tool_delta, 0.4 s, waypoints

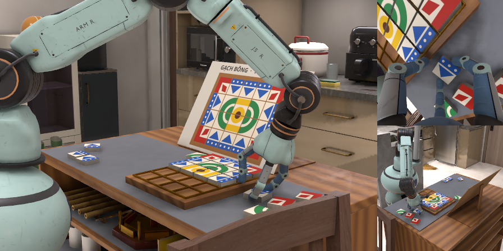R 149 384 1112, -33 90 27, 70 43 -57, 54, tips 0 -34 147, 31 17 147, -31 17 147. Base. Camera 418, 0 21 98, 100 0 0

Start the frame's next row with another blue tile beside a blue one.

R500497494500500500480t500504498i492496497m508496497
